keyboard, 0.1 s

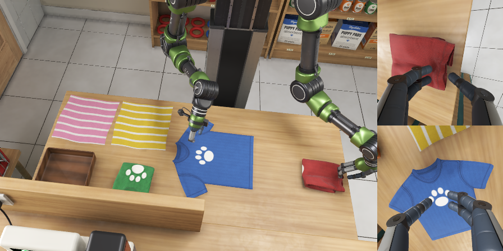R 73 1224 771, 0 100 1, 40 0 92, 29, tips 0 -24 146, 12 22 147, -12 22 147. L 712 1301 635, -34 94 5, 93 34 -13, 31, tips 0 25 146, 12 -24 147, -12 -24 147. Base. Camera 1356, 3 83 56, 100 -4 0

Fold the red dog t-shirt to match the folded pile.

R> x1 L> a2 r7 l1 z2 thumb 0 1 0 index 0 -1 0
